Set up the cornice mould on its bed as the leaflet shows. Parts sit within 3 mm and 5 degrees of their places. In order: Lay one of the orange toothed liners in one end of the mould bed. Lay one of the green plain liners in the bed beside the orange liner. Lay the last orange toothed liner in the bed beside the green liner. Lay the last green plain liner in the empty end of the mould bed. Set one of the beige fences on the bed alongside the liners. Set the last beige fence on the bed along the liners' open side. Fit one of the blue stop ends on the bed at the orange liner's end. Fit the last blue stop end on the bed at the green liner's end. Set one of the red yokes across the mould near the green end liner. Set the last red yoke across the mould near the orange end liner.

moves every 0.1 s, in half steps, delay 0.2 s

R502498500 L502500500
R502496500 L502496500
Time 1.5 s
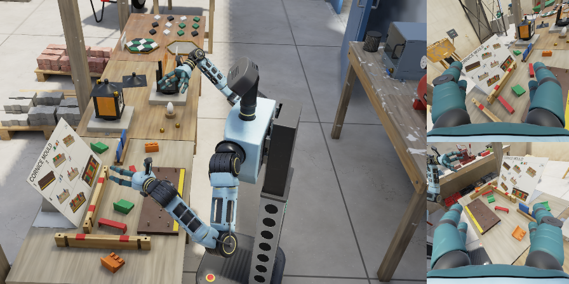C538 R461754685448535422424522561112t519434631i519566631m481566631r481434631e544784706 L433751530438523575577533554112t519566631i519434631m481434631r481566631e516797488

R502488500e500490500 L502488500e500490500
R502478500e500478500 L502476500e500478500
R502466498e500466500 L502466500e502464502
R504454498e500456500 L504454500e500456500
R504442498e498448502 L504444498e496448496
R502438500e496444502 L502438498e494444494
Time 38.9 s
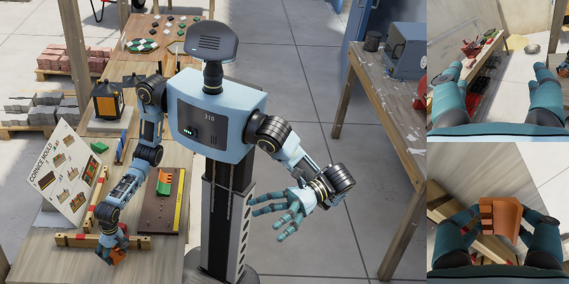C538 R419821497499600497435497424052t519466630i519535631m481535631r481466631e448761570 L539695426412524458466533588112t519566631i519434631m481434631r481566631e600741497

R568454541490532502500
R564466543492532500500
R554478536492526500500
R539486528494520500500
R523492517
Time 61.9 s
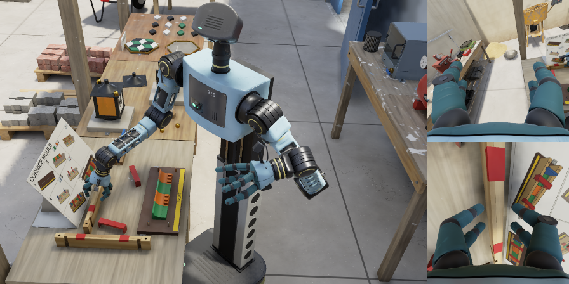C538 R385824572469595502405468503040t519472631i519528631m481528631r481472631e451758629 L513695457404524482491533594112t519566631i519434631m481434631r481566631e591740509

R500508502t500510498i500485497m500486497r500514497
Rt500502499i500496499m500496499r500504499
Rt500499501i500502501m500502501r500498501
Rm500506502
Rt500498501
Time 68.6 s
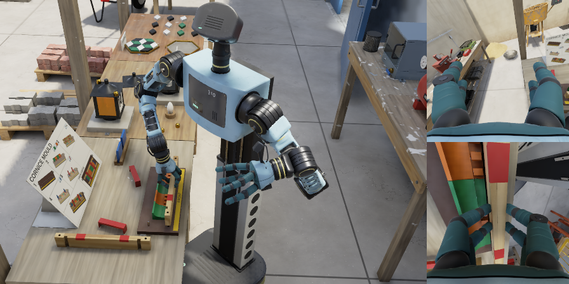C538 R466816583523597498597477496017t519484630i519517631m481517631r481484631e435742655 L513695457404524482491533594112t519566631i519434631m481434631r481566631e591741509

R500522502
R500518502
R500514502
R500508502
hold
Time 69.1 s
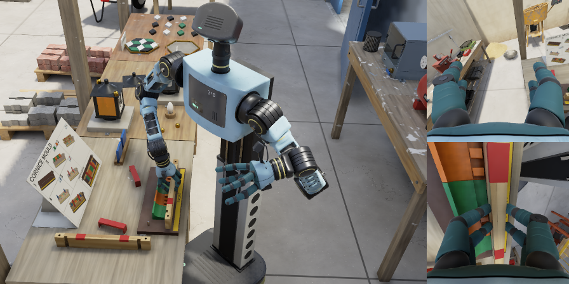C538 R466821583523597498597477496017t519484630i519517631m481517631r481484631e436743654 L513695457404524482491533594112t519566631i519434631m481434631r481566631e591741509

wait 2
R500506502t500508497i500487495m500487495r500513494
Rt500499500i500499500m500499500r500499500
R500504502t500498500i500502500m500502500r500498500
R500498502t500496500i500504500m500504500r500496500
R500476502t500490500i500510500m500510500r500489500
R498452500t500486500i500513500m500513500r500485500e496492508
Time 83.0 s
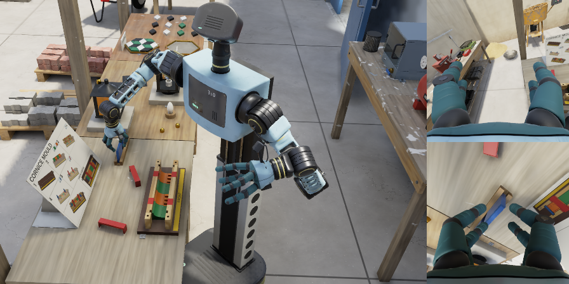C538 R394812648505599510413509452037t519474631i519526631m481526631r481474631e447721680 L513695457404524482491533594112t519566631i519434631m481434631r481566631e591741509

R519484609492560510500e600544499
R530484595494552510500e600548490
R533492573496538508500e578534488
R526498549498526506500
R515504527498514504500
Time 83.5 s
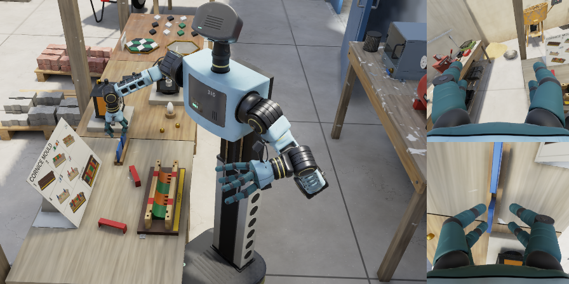C538 R395810671503600501400503495037t519474631i519526631m481526631r481474631e465729680 L513695457404523482491533594112t519566631i519434631m481434631r481566631e591740509

R507506512
R502504504500502502500
R502502500
hold
hold
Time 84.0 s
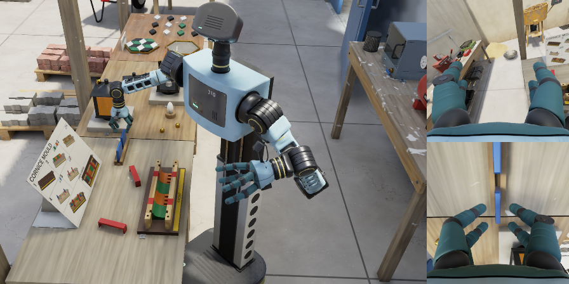C538 R397810676500600500400500504037t519474631i519526631m481526631r481474631e469730679 L513695457404524482491533594112t519566631i519434631m481434631r481566631e591740509

hold
hold
R500500498
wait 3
R500514498t500504500i500495500m500495500r500505500
R500528498
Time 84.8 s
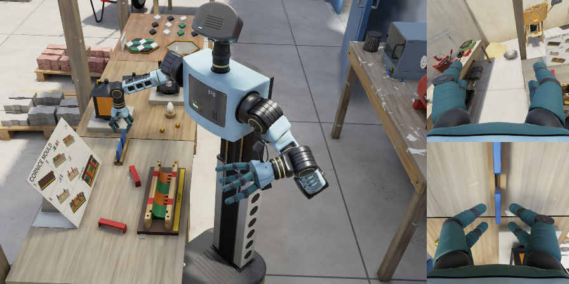C538 R397811676500600500400500504037t519474631i519526631m481526631r481474631e469730679 L513695457404524482491533594112t519566631i519434631m481434631r481566631e591740509

R500540498t500504500i500495500
R500542500t500504500i500496500m500496500r500504500
R500538500t500504499i500493498m500494498r500506498
R500528500t500502500i500498500m500498500r500502500
R500518500t500505498i500490497m500491497r500509497
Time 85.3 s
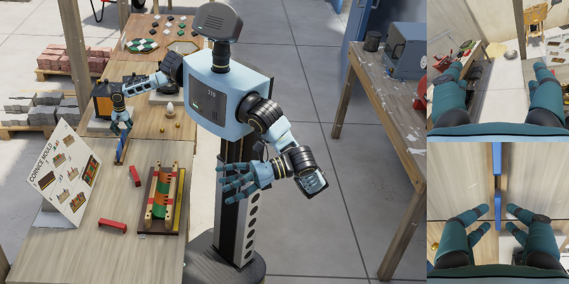C538 R397817676500600500400500504025t519479631i519521631m481521631r481479631e467733677 L513695457404524482491533594112t519566631i519434631m481434631r481566631e591740509

Rt500499501i500501501m500501501r500499501
Rt500505499i500492498m500492498r500508498
Rt500498502i500505502m500504502r500496502
Rt500499501i500504501
Rt500497501
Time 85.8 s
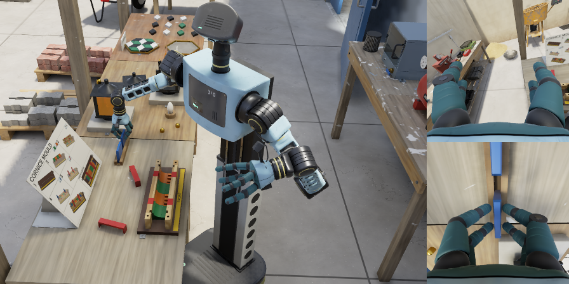C538 R397821676500600500400500504014t519484630i519514630m481514630r481486630e466733676 L513695457404524482491533594112t519566631i519434631m481434631r481566631e591740509

hold
Rt500505500i500495500m500495500r500505500
Ri500495500
Rt500505500i500495500
Rt500505500i500495500m500495500r500505500
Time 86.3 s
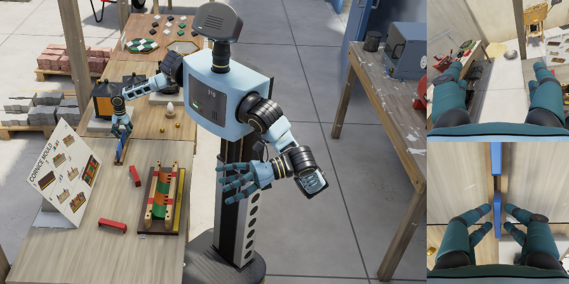C538 R397820676500600500400500504015t519484631i519516631m481516631r481485631e466733676 L513695457404524482491533594112t519566631i519434631m481434631r481566631e591740509

Rt500505500i500495500m500495500r500505500
Rt500501500i500495500m500498500r500505500
Rt500503498i500495498m500495498r500505498
Rt500508496i500487494m500487494r500512494
Rt500513494i500481490m500481490r500518490
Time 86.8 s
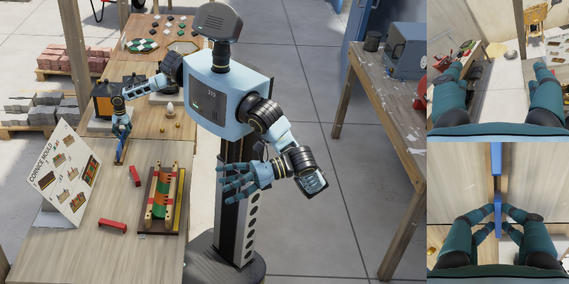C538 R397820676500600500400500504009t519487632i519512632m481513632r481488632e466733676 L513695457404523482491533594112t519566631i519434631m481434631r481566631e591740509

Rt500513494m500481490r500519490
Rr500518491
R502488500m500482491
R502474500t500512495
R502460500
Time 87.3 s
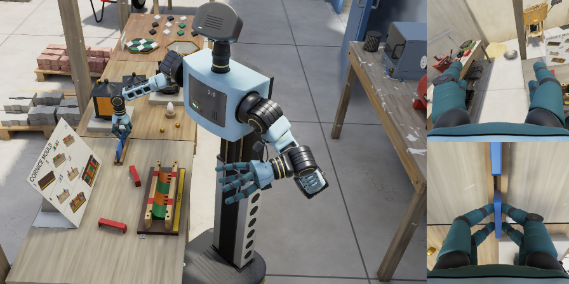C538 R397820676500600500400500504006t519489630i519511631m481512631r481489631e466733676 L513695457404524482491533594112t519566631i519434631m481434631r481566631e591741509

R500450498502502500500
R504434494502508502500e526494505
R507422486504518504500e538504496
R515420473504528508500e551522482
R518428463506538510500e551528474
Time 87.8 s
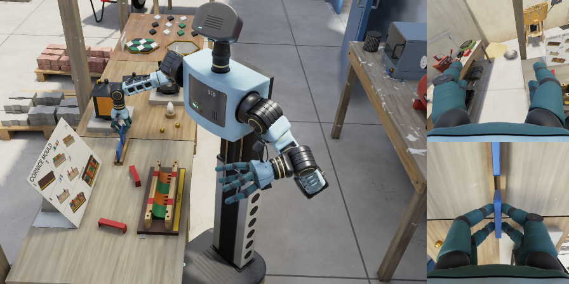C538 R398808675499600501400499508007t519489630i519511631m481512631r481489631e471731678 L513695457404524482491533594112t519566631i519434631m481434631r481566631e591741509

R520440455506544510500
R520452449504546510500
R519460443502546510500
R519468439500544510500
R519476441500542510500
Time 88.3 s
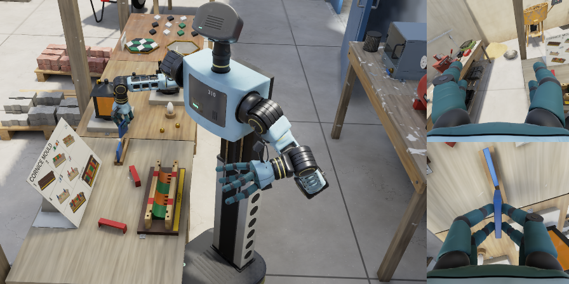C538 R402795665492599507408491538007t519489630i519511631m481512631r481489631e481736673 L513695457404524482491533594112t519566631i519434631m481434631r481566631e591740509

R520482445498540508500
R518488455498532506500
R512492465498524504500
R507496482
hold
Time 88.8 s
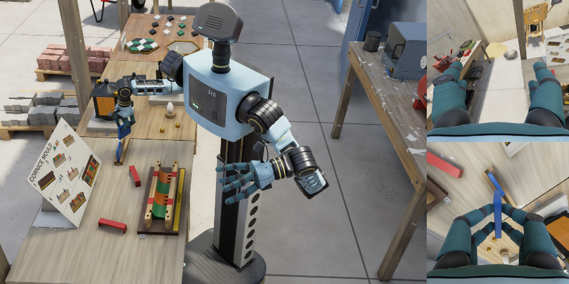C538 R406791654488599509422485561007t519489630i519511631m481512631r481489631e486741667 L513695457404524482491533594112t519566631i519434631m481434631r481566631e591740509

R500500500500502500500
R500500500
hold
hold
B500507494
B499519483
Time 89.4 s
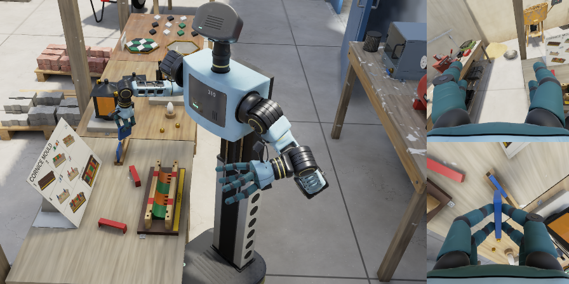C538 R406791653488599509424485564007t519489630i519511631m481512631r481489631e486742666 L513695457404523482491533594112t519566631i519434631m481434631r481566631e591740509

B499533471
B499544462
B500552456
B500556452
B500555453
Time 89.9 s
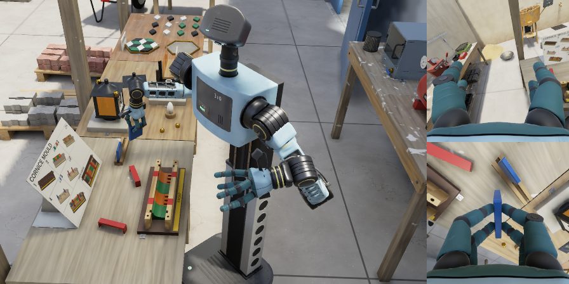C538 R426791652489599510432485571007t519489630i519511631m481512631r481489631e507742656 L511695446403523493501533594112t519566631i519434631m481434631r481566631e594741489

B500550457
B500541464
B500530473
B499516485
hold
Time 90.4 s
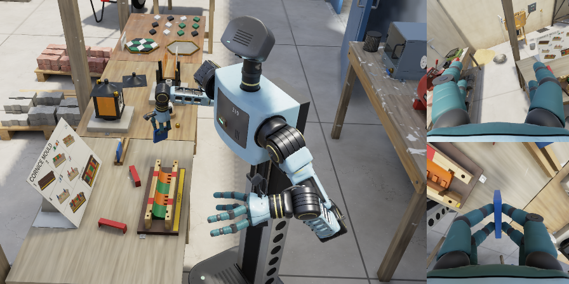C538 R452791646491599512443485581007t519489630i519511631m481512631r481489631e532742639 L507695429403523507515533593112t519566631i519434631m481434631r481566631e594740461

hold
R498502506
hold
hold
hold
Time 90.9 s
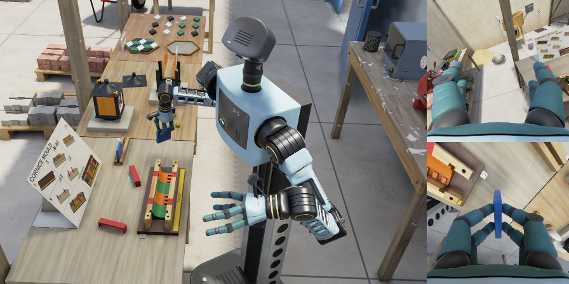C538 R453792648491599512443485581007t519489630i519511631m481512631r481489631e534742639 L505694431403524508515533593112t519566631i519434631m481434631r481566631e594740460

hold
hold
hold
R500500492498506500500
R503500480498512500500t500511496i500481490
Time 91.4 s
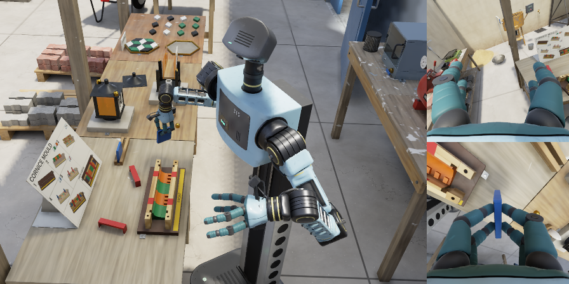C538 R453791647491599512443485581007t519489630i519511631m481512631r481489631e534742639 L506695430403523508515533593112t519566631i519434631m481434631r481566631e594740460

R504500464496522500500
R506502452494528500500
R507504442492534498500
R507506438490538498500
R507508436490540496500
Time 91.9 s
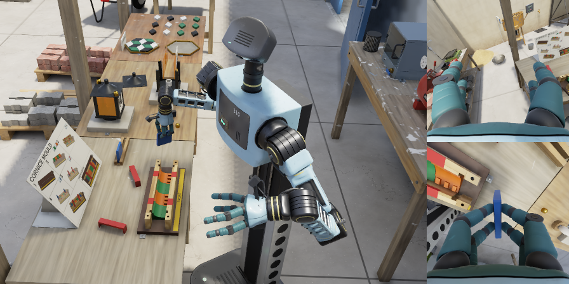C538 R454792639493599510457488590007t519488631i519511631m481511631r481489631e534745634 L506695430403524508515533593112t519566631i519434631m481434631r481566631e594740460

R507508436490540496500
R507510436490540496500
R507512436490540496500
R507516440490538496500
R506518450492532496500
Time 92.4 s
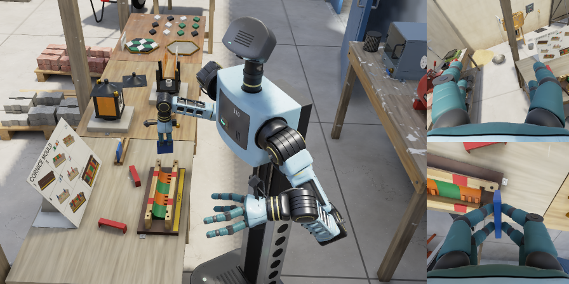C538 R456794625497600504486495599007t519488631i519511631m481511631r481489631e532751623 L506695430403524508515533593112t519566631i519434631m481434631r481566631e594740460

R506522464494522496500
R505526478496514496500e501504484
R504522490e502500494
R500514496e502500500
hold
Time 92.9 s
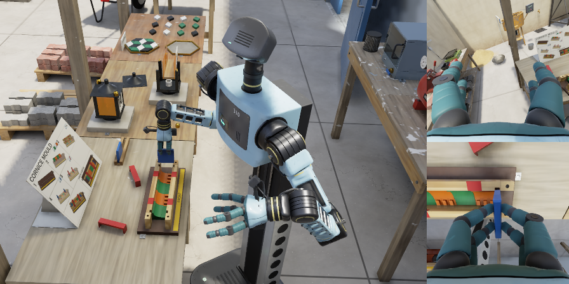C538 R457799617500600500503500600007t519488631i519511631m481511631r481489631e532753617 L506695429403524508515533593112t519566631i519434631m481434631r481566631e594740460

R500502502
hold
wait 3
R500500504
hold
hold
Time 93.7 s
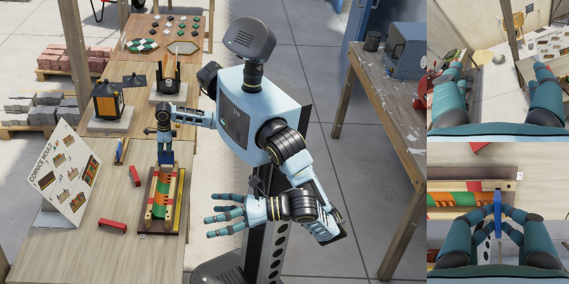C538 R457799617500600500503500600007t519488631i519511631m481511631r481489631e532753617 L506695429403523508515533593112t519566631i519434631m481434631r481566631e594740460

hold
R500510500500504502500
R500520500
R500524500500504502500
R500522500
R500526502
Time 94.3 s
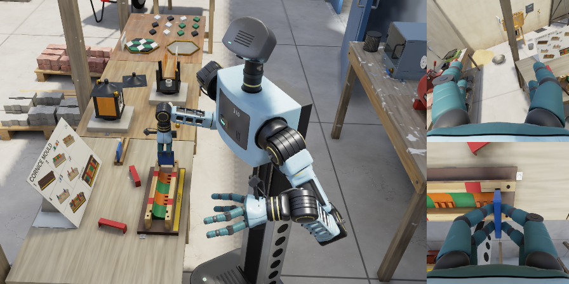C538 R457801617500600500505500600007t519488631i519511631m481511631r481489631e533753616 L506695429403523508515533593112t519566631i519434631m481434631r481566631e594740460

R500530502
R500536502
R500538500
R500540500
R500538500
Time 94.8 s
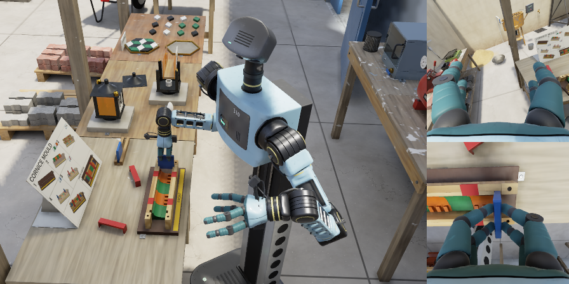C538 R457808617499600500505500600007t519488631i519511631m481511631r481489631e533753615 L506695429403524508515533593112t519566631i519434631m481434631r481566631e594740460

R500536502
R500530502
R500524502
R500518502
hold
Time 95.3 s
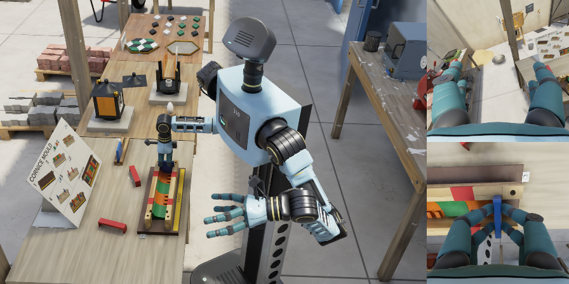C538 R457816617499600500505500600007t519488631i519511631m481511631r481489631e533754614 L506695429403524508515533593112t519566631i519434631m481434631r481566631e594740460

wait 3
R500504502t500506498i500490496m500491497r500510496
R500506502t501500500i500501500m500501500r500499500
R500504500t500498500i500502500m500502500r500498500
R500502500t500496500i500504500m500504500r500496500
R500492502t499489500i500510500m500510500r500489500
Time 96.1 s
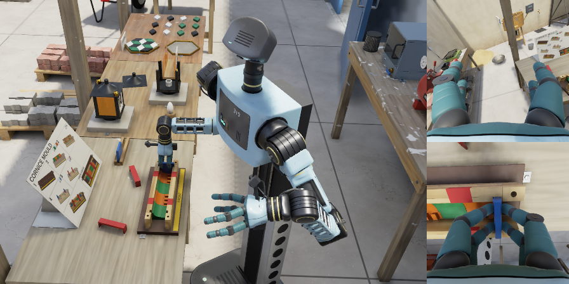C538 R457818617499600500505500600010t519487631i519513631m481513631r481487631e533754614 L506695429403523508515533593112t519566631i519434631m481434631r481566631e594740460

R500478502t500487500i500514500m500514500r500486500
R500464502t500490500i500511500m500510500r500489500
R498454502t500496500i500506500r500494500e503496512
R488448507502492504500r500498500
R473448515504482506500
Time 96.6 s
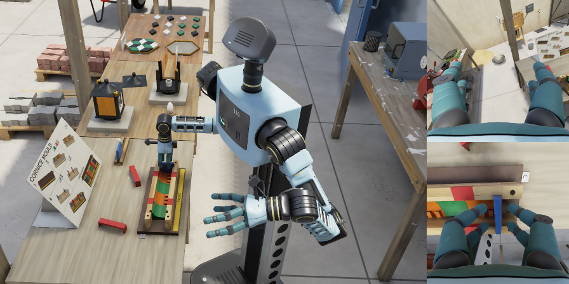C538 R457812617499600500505500600036t519474631i519526631m481526631r481474631e533753614 L506695429403523508515533593112t519566631i519434631m481434631r481566631e594740460

R449458528509466512500
R426470539515450513500
R410482546519440513500
R404492548521436511500
R404498550520434507500
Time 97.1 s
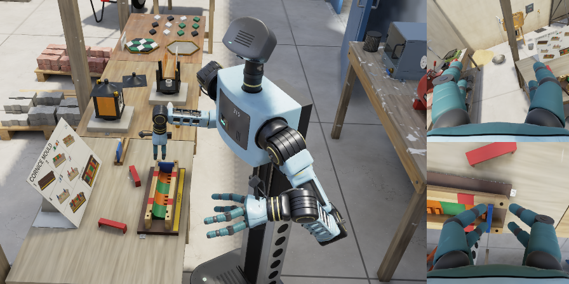C538 R445804623491599507479492597036t519474631i519526631m481526631r481474631e526753624 L506695429403523508515533593112t519566631i519434631m481434631r481566631e594740460

R406502550522434503500
R408506550522434497500
R408508550524434493500
R410508548524434489500
R412508548523436485500
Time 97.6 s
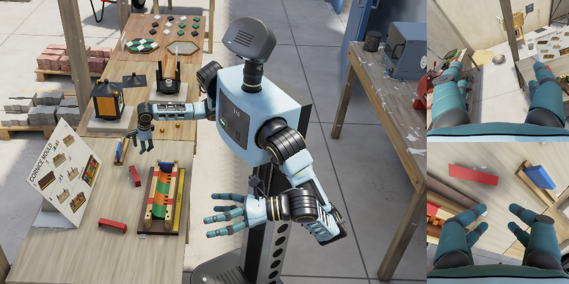C538 R424805634485598516435478573036t519474631i519526631m481526631r481474631e508750637 L506695430403523508515533593112t519566631i519434631m481434631r481566631e594740460

R416506546523438481500
R420506546521440477500
R426506543521442471500
R434508543519446467500
R446508536517454469500
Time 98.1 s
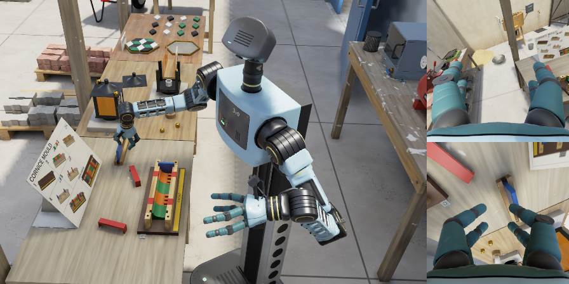C538 R406807644491596526406482531036t519474631i519526631m481526631r481474631e485743642 L505695430403524508515533593112t519566631i519434631m481434631r481566631e594740460

R459510528513464473500
R473512517507476482500
R484512511505486488500
R494510506
R500508502
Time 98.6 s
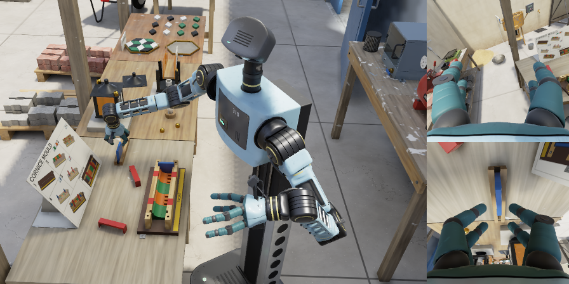C538 R397809650501594534400500505036t519474631i519526631m481526631r481474631e470738636 L505695430403524508515533593112t519566631i519434631m481434631r481566631e594740460

hold
R502502500
hold
hold
hold
hold
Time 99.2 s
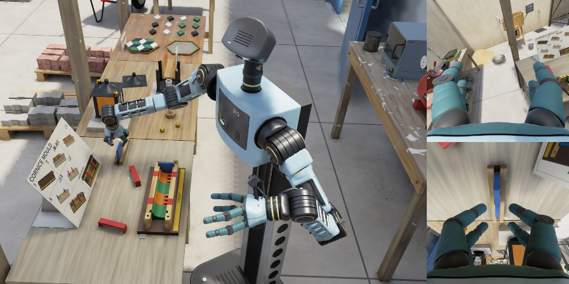C538 R396811650502594534400500504036t519474631i519526631m481526631r481474631e469738635 L505695430403524508515533593112t519566631i519434631m481434631r481566631e594740460

hold
R504498498
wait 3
R502512500t500505500i500495500m500495500r500505500
R504526500498500502500
R504540500t500505500i500495500r500505500
R504542502t500501500i500499500m500499500r500501500
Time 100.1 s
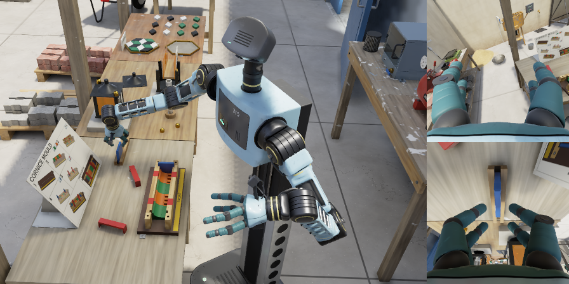C538 R397812650502594534400500504032t519476631i519524631m481524631r481476631e469739634 L505695430403524508515533593112t519566631i519434631m481434631r481566631e594740460

R502536502t500505498i500493498m500493498r500507498
R502528500t500501500i500498500m500498500r500502500
R502518500t500504499i500493498m500494498r500507498
Rt500508498i500488496m500488496r500512496
Rt500499501i500502501m500501501r500499501
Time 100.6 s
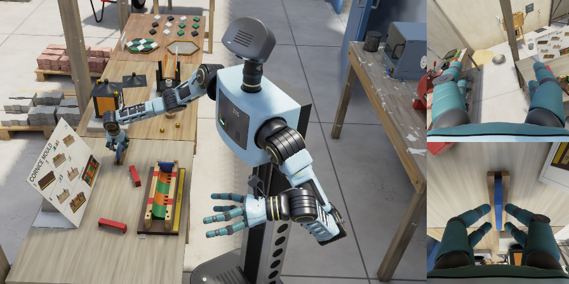C538 R397820650501594534400500504021t519481630i519518630m481519630r481482630e467740631 L505695430403524508515533593112t519566631i519434631m481434631r481566631e594740460

Ri500505502
R502500502i500508503m500507503r500493503
Ri500504501m500504501r500496501
Ri500501500m500501500
Rt500506500i500495500m500495500r500505500
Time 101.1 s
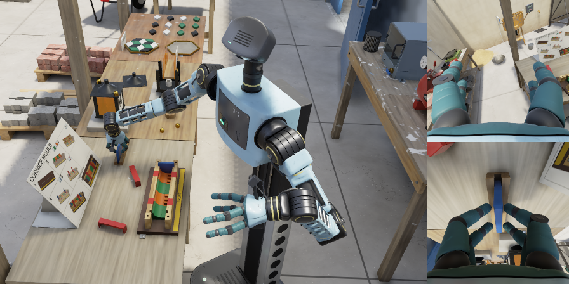C538 R397821650501594534400499504022t519481631i519519631m481519631r481482631e467740630 L505695430403524508515533593112t519566631i519434631m481434631r481566631e594740460

hold
Rt500506500i500495500m500495500
Rt500506500i500495500m500495500r500506500
Rt500506500i500495500m500495500r500506500
Rt500502500i500495500m500495500
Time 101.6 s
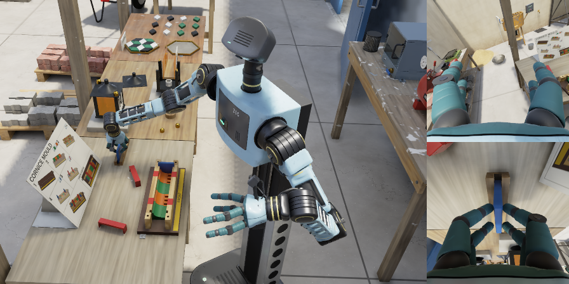C538 R397821650501594534400499504012t519487631i519515631m481515631r481486631e467740630 L505695430403524508515533593112t519566631i519434631m481434631r481566631e594740460

Rt500503498i500496498m500496498r500503498
R502500500t500508496i500488495m500489495r500510495
Rt500513494i500482491m500482491r500517491
Rt500514493i500480490m500480490r500520490
R502496500t500514494m500481491r500519491
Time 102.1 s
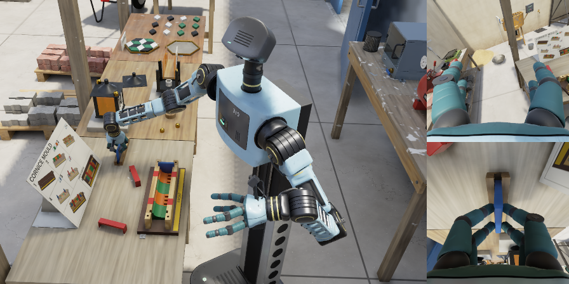C538 R397821650501594534400500504008t519489631i519513631m481512631r481489631e467740630 L505695430403524508515533593112t519566631i519434631m481434631r481566631e594740460

R502486500t500513494
R502474500
R502460500
R502448498500498500500
R505444488498494500500
